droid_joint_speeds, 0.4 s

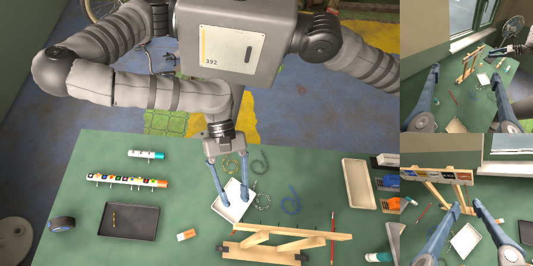R joints 108 17 -103 128 -164 87 74, 499 88 287, 73 37 -57, 45 -89 0, 32. L joints 5 69 55 103 -103 121 -66, 387 487 484, 62 -65 -44, -72 -69 0, 124. Camera 665 38 911, -46 -10 -88, -22 98 0

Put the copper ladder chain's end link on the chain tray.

[-0.08, -0.03, -0.01, -0.17, -0.01, -0.11, -0.05, 0.74, 0.00, 0.00, 0.00, 0.00, 0.00, 0.00, 0.00, 0.00]
